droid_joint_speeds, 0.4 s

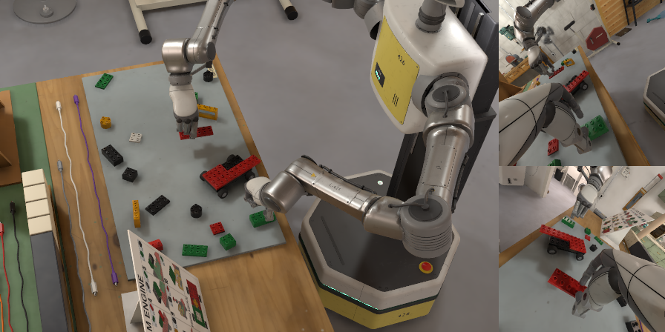R joints 79 54 -79 96 110 -48 -35, 665 -111 70, 1 -1 -100, 11 99 -1, 6, tips 17 35 122, 19 66 124, 7 49 69, -11 46 61. L joints 72 74 -81 122 103 -40 -27, 545 198 58, 0 -1 -100, -16 99 -1, 9, tips 17 -33 122, 19 -69 124, 7 -47 80, -11 -43 71. Torso joints 603. Base. Camera 951 1218 1518, -22 -61 -76, -96 29 4

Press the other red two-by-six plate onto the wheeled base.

[0.08, -0.34, 0.07, 0.13, 0.14, -0.29, -0.41, 1.00, 0.000, 0.000, 0.000, -0.001, -0.002, -0.003, 0.000, 0.000, 0.000, 0.000, 0.000, 0.000, 0.00, 0.00, 0.00, 0.00, 0.00, 0.00, 0.00, 0.92, 0.000, 0.000, 0.000, 0.000, 0.000, 0.000, 0.000, 0.000, 0.000, 0.000, 0.000, 0.000, 0.000, 0.000, 0.000, 0.000]
